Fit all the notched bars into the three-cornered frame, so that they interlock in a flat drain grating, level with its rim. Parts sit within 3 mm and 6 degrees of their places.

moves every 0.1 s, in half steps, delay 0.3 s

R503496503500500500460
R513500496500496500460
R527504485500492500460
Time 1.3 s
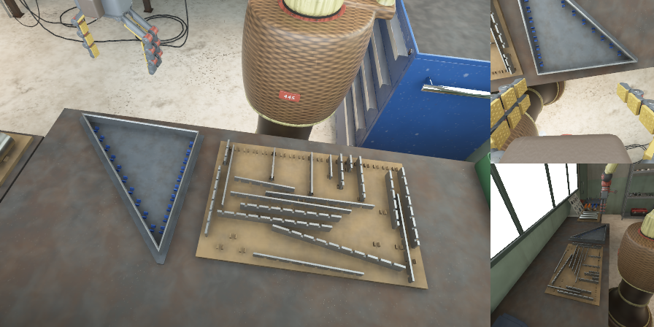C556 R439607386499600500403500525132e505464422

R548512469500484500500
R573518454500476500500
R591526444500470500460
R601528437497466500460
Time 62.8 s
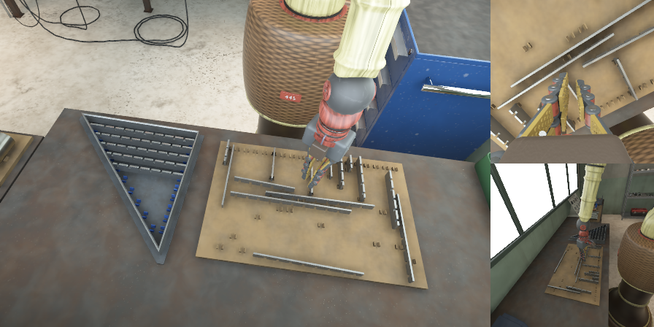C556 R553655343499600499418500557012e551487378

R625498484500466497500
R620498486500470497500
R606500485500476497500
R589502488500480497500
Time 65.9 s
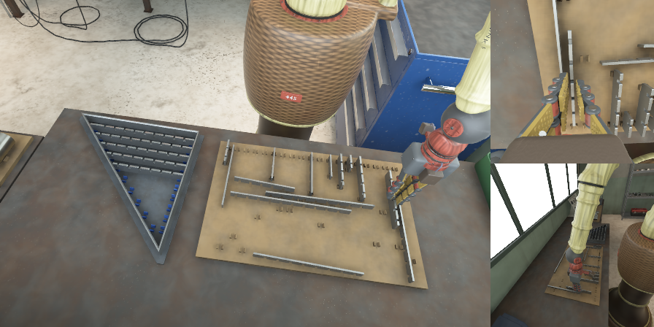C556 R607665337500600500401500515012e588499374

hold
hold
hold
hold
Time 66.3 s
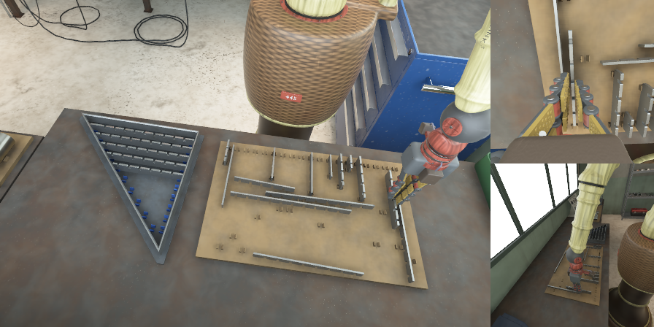C556 R608664337501600499401501515006e588499375

hold
hold
R499484501
R499468501
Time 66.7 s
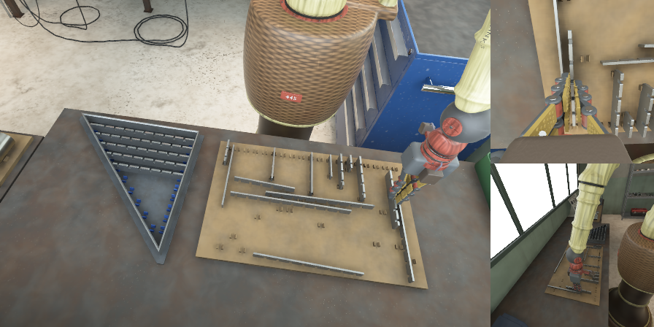C556 R608664337501600499401501515005e588499375

R499456501
R496454504
R480458505
R462466504
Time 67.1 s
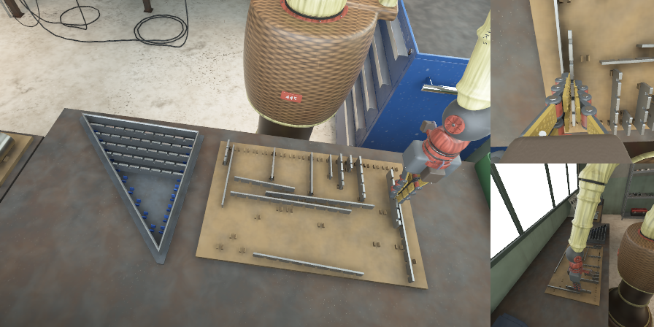C556 R608662337501600499401501515004e588497376

R433476506501508501500
R411482506501516501500
R388488512500524500500
R375492513499532501500
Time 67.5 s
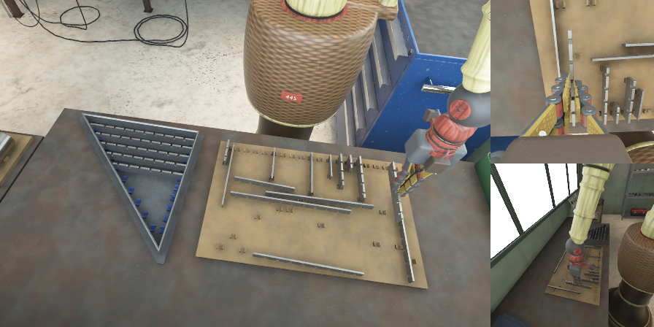C556 R604654337501600499401501515004e583490379

R368496514499536501500
R367496513500538503500
R367496513500542503500
R368496512500544503500
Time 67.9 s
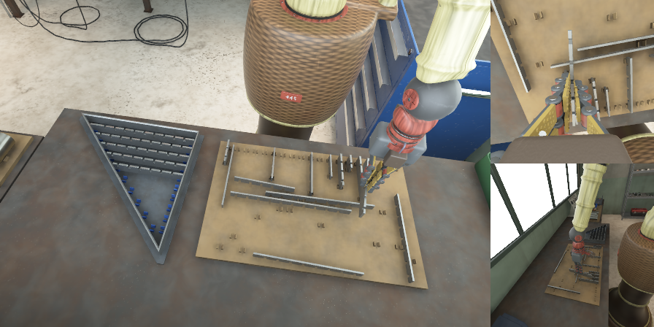C556 R581652338501600499405502532004e569486379

R367496513500546503500
R367496513500548503500
R367496513500548503500
R366496511501548501500
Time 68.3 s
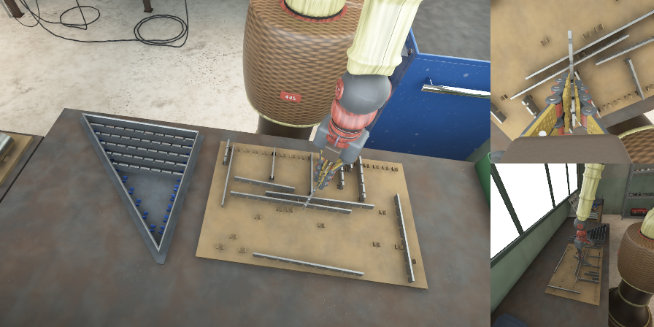C556 R552652340501600499419502558004e551485379

R366498511501548501500
R366498511500548503500
R367496513500546503500
R367496510500546503500
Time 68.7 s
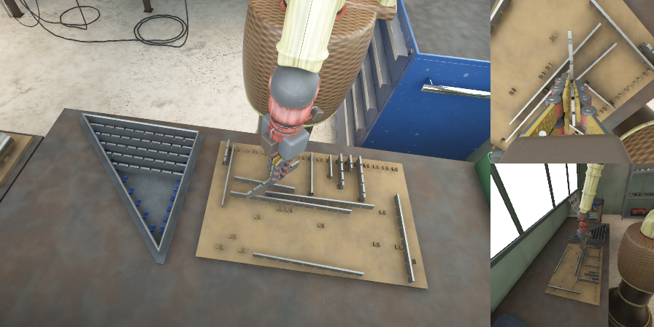C556 R523652342501600499444501583004e533485381

R367496510501544504500
R366496509501542504500
R366496509500538503500
R370498510500534503500
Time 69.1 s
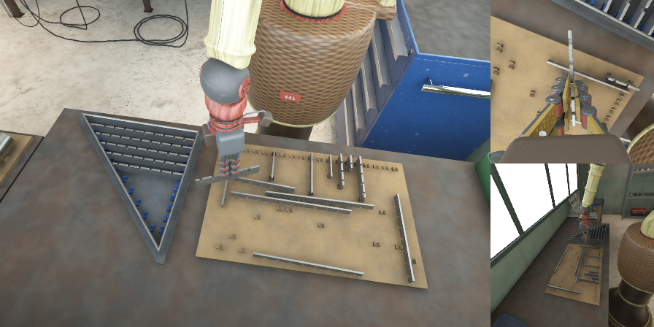C556 R494652344501600499476501597004e515488384

R383498509500530503500
R401500508500522503500
R424502505500514503500
R448504504
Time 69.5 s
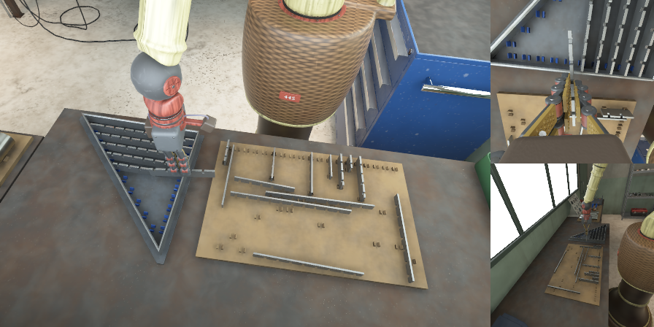C556 R465652346500600499505501600004e500492388

R469508500
R486510500
R496506501
hold
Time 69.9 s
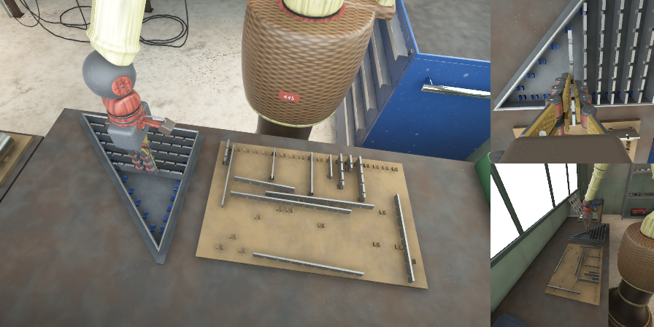C556 R447653347500600499516501599004e491497389

hold
hold
hold
hold
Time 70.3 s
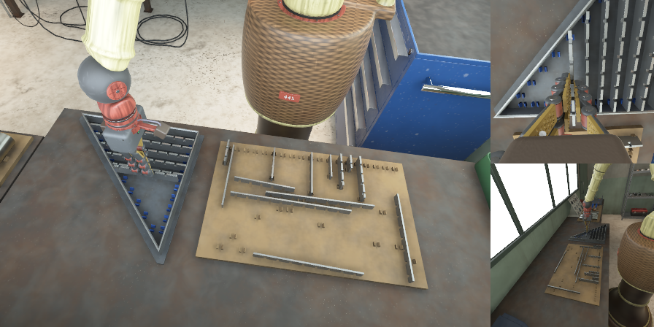C556 R445655347499600499516501599004e489499389

R503496500
R506494500
hold
hold
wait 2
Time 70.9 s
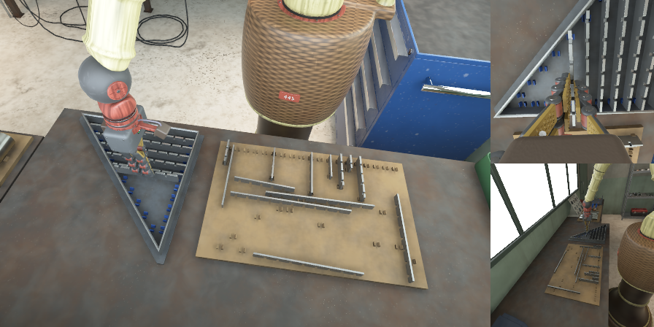C556 R446655347499600499516501599004e489499389

R501504501
R500512500
R501520501
R501520501
R503522503
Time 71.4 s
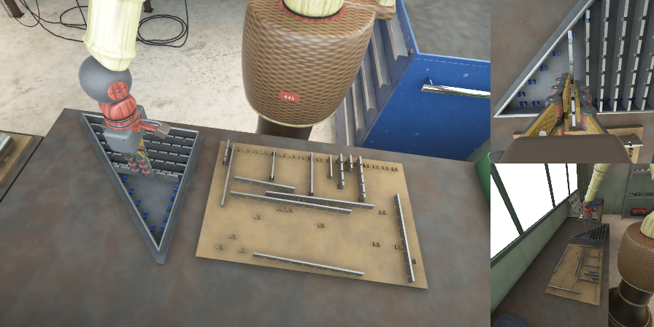C556 R446656347499600499516501599004e489500389

R501520501
R501516501
R501510501
R503506500
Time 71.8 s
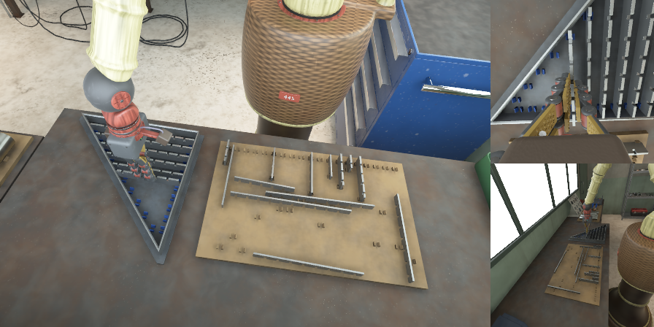C556 R445661347499600500516501599004e487504387

R504504501500500500510
R504500501500502500506
hold
R504498501500500500500
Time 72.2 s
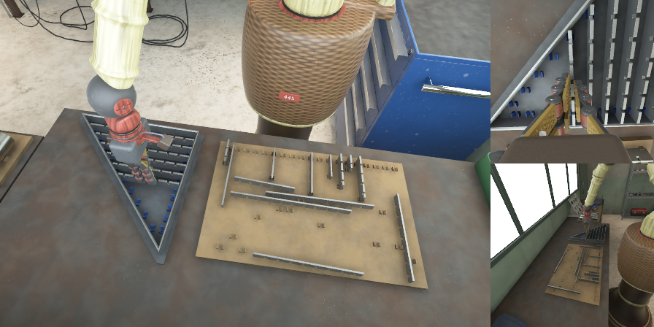C556 R445665347499600499516501599004e486507386

hold
R501496501
hold
hold
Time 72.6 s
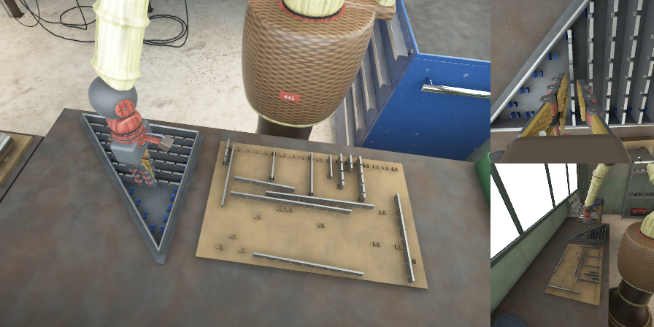C556 R446666347499600499517501599016e486507386

hold
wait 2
R504480501
R504464501
R516456502
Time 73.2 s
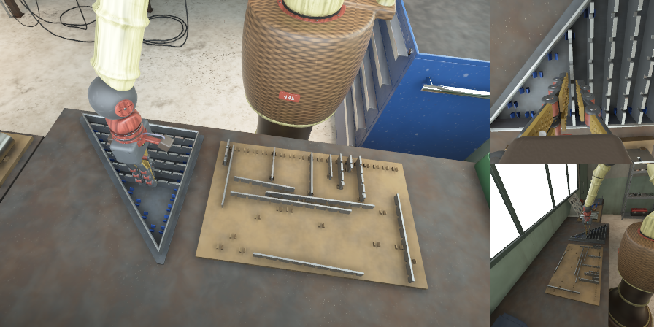C556 R446666347499600499516501599012e486507386

R537462503500498500500
R564468502500492500500
R588478504501482499500
R610488504501472499500
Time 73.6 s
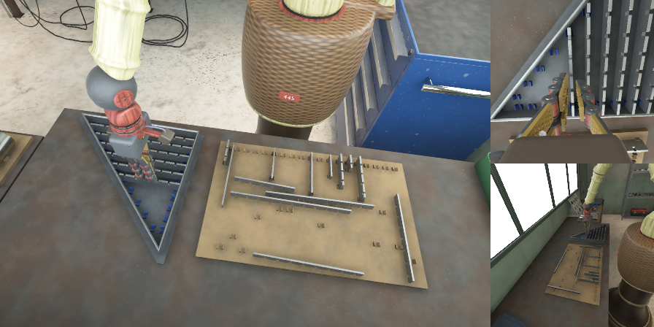C556 R448659347499600499516501599012e489502387

R624492504500464500500
R633494507499460499500
R633496507499456499500
R631498505500452497500
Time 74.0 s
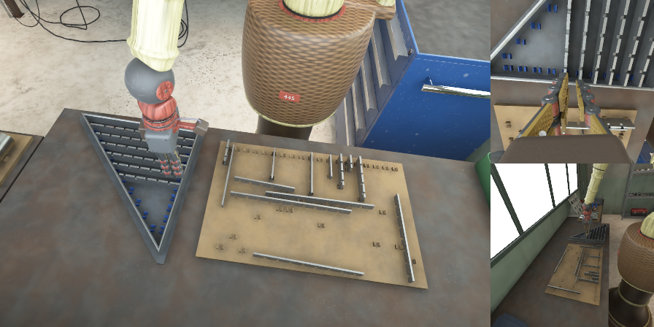C556 R468656348499600500500500600012e499495387

R633498504501448499500
R633496504501448499500
R631498505500446497500
R631498505500446497500
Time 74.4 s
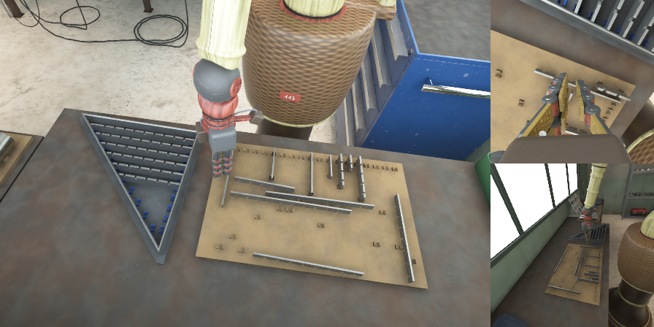C556 R496655349499600499467500594012e514489384

R631496505499446499500
R631498505499446499500
R630498504500448497500
R630498504500450497500
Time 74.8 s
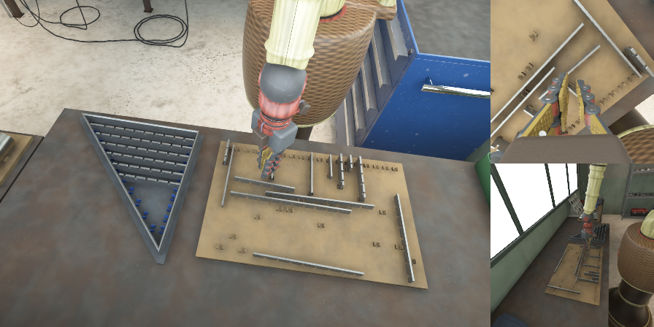C556 R525655350499600500433500574012e531487381

R630498504500452497500
R629498505500456497500
R627498504500460497500
R613500504500466497500
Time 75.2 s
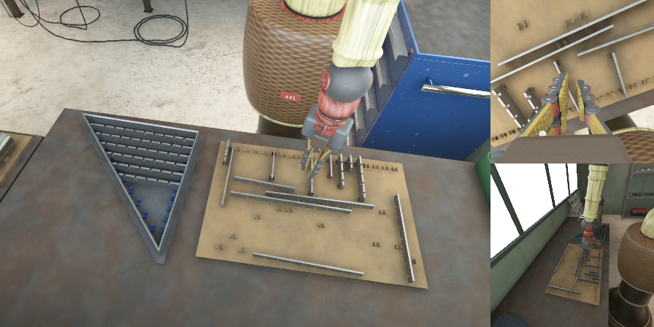C556 R554655351499600499410499544012e551486380

R598502502501474496500
R572506502501486496500
R551508500500494497500
R530512502
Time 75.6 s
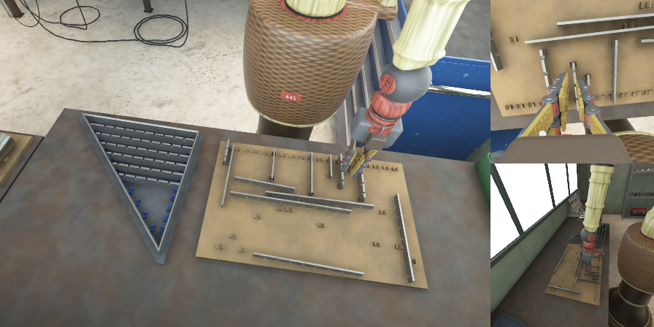C556 R580656352499600499401499517012e570486382

R514514500
R503508500
hold
hold
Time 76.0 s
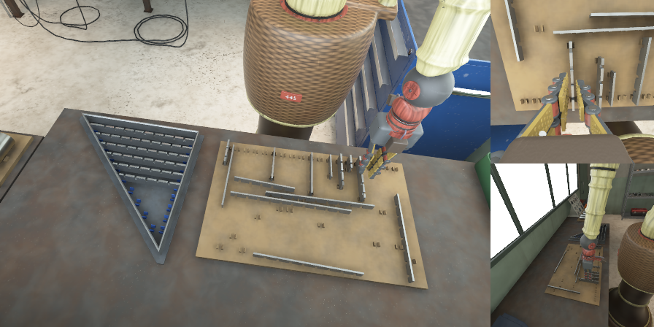C556 R590659352499600500401500512012e578489381

hold
R500498503
hold
R497498503
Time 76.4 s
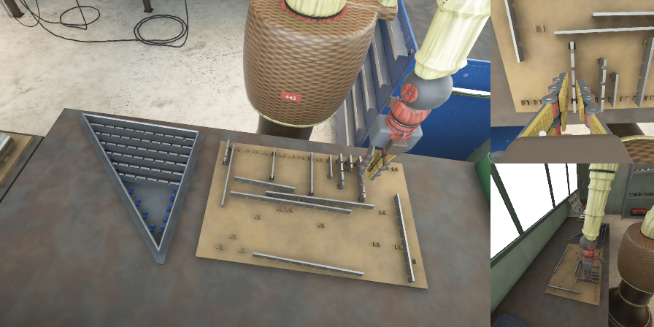C556 R590659352500600499401500512012e579490380

R496498504
hold
hold
hold
R499506501
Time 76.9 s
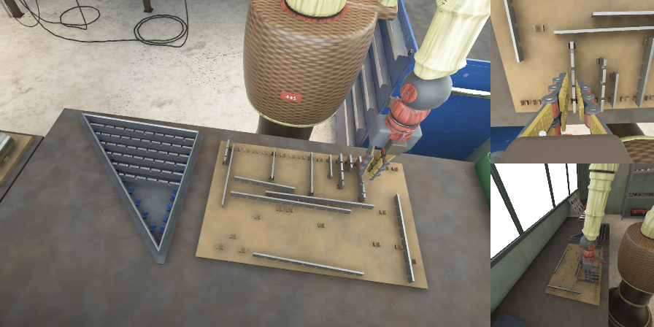C556 R590660352500600500401500512012e579490380

R497514500
R497520500
R497520500
R499516504
R499510504
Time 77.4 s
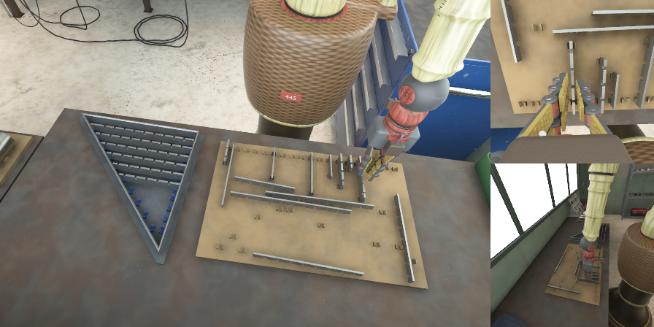C556 R590662352500600500401500512012e579492379

hold
hold
R499496501499500499488
hold
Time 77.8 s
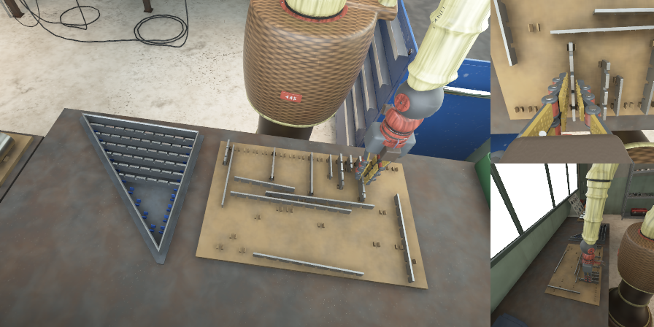C556 R590666352500600500401500512012e580495377

hold
hold
hold
hold
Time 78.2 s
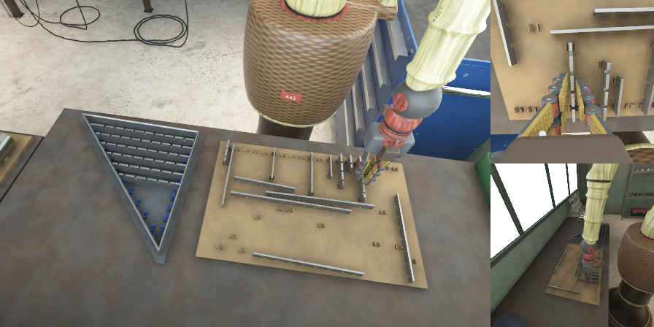C556 R590666352501600499401501512012e580495377

hold
hold
hold
hold
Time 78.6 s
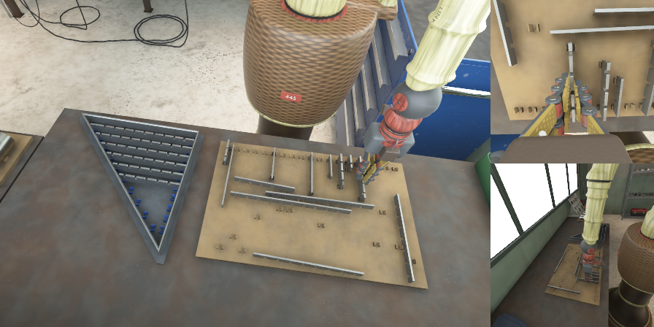C556 R590666352501600499401501512005e580495377

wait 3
R497496503
hold
hold
R499482501
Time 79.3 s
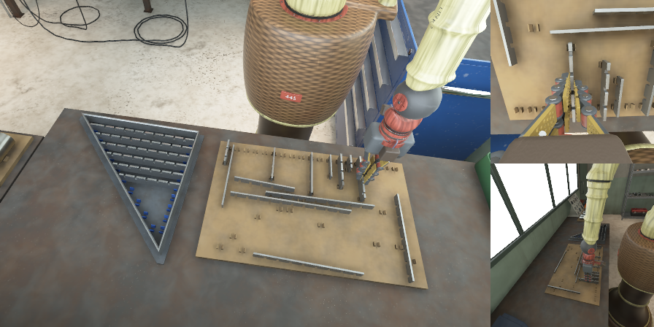C556 R590666352501600499401501512004e580495377

R499468501
R499458501
R496454504
R482458501
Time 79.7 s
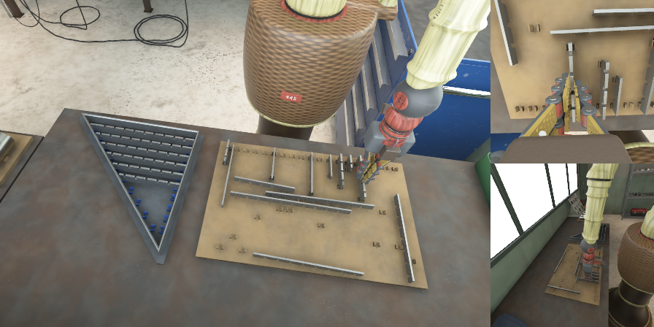C556 R590664352501600499401501512004e579495378

R463466500500502500500
R438476497500510500500
R417484495501518501500
R394490495501528501500
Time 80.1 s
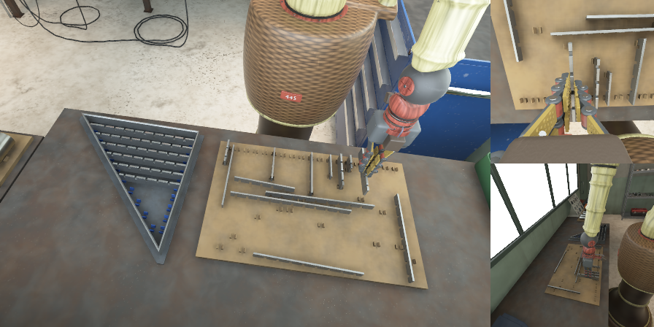C556 R587656352501600499401501512004e576487382

R378494493500536500500
R371496495499542501500
R370496493500546503500
R371496492500548503500
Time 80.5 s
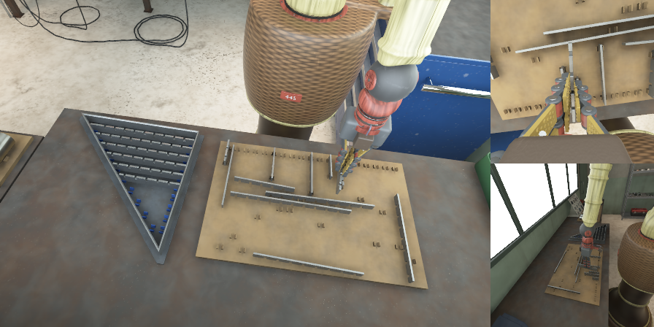C556 R568653350501600500404501528004e564484382

R371496492500550503500
R370498493500552503500
R370498493500554503500
R369498492500554503500
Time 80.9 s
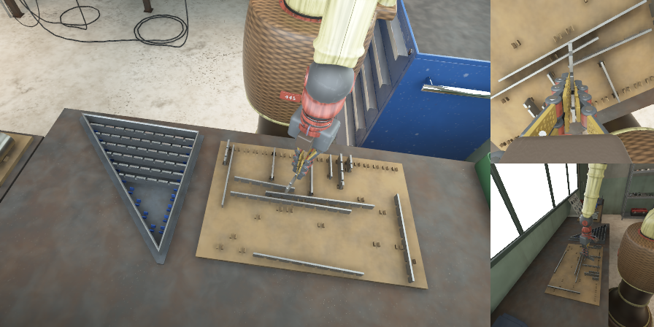C556 R540653347502600499419502559004e545484381

R370496490500554503500
R371498492501554504500
R370498490501554504500
R369496492500550503500
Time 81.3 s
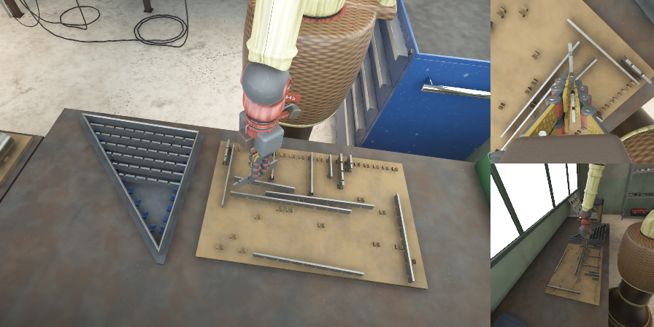C556 R512653345501600499448502586004e527486381

R369496492500548503500
R370498490500544503500
R374498489500540503500
R388498492500534503500
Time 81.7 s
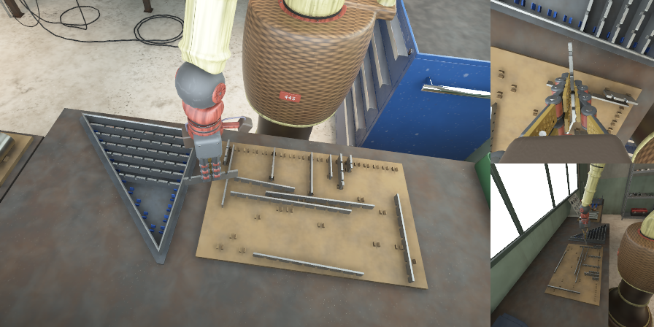C556 R483653343500600499484501599004e511490383

R407500493500526503500
R431504495500514503500
R451504495500506503500
R473508498
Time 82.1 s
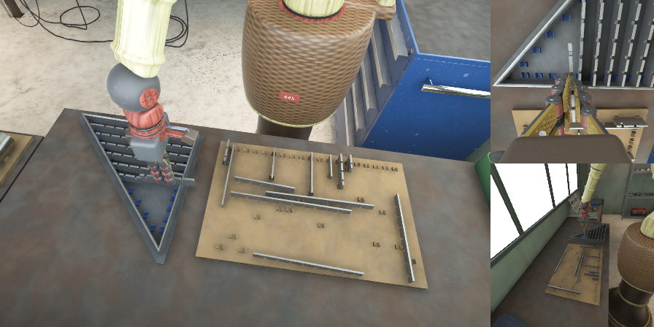C556 R458654340500600499512500599004e497496385

R487510498
R497506500
hold
hold
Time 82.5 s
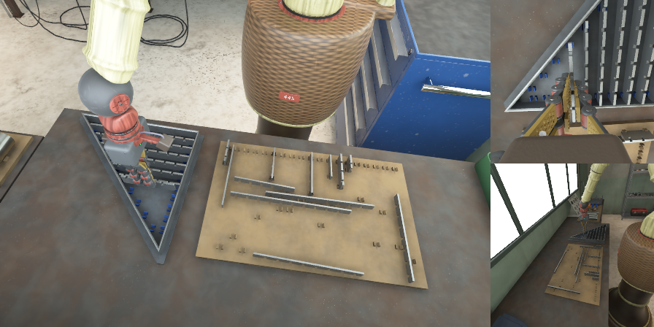C556 R448656339500600500516500599004e491501385

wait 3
R504496501
R506496500
R506496500
hold
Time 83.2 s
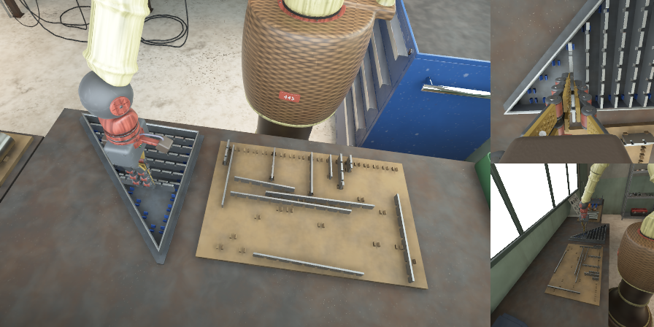C556 R447657339499600500516501599004e491502384

hold
hold
R501502501499502499500
R499510501
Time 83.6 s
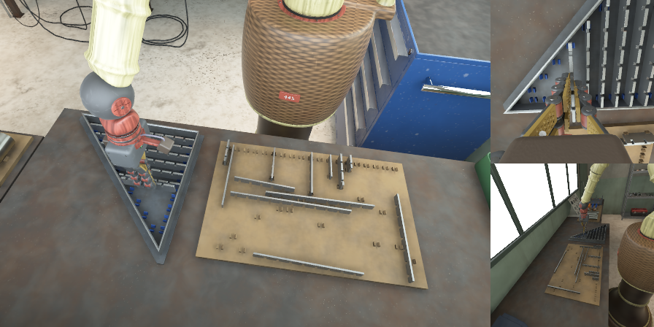C556 R448657339499600500516501599004e491502384

R499518501
R501522501
R504522501
R504520501
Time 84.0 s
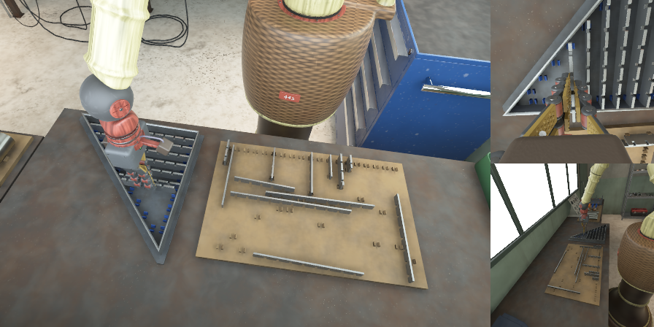C556 R448659339500600499517501599004e490503384

R503516503
R501510501
R503506500
R504504501500500500510
